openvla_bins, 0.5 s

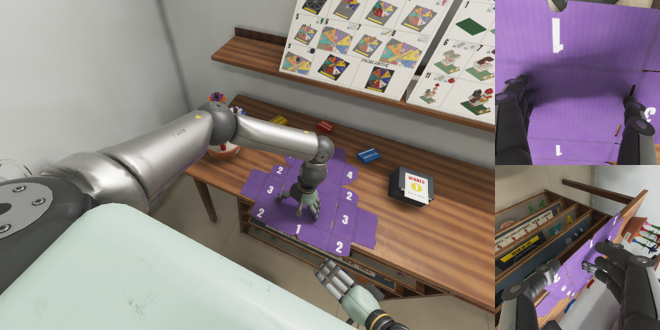R 244 323 603, -33 -23 92, -64 -66 -40, 50, tips 0 -34 145, 23 33 146, 0 33 146, -23 33 146. L 191 156 779, 1 59 81, -91 -34 25, 126, tips 0 77 144, 23 -75 146, 0 -75 146, -23 -75 146. Base. Camera 1500, 0 -58 -81

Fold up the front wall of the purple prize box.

128 128 128 128 128 128 101 128 128 128 128 128 128 128 128 128 128 128 128 122 153 110 128 132 132 239 128 127 128 128 129 129 128 128 128 128 130 129 128 128 128
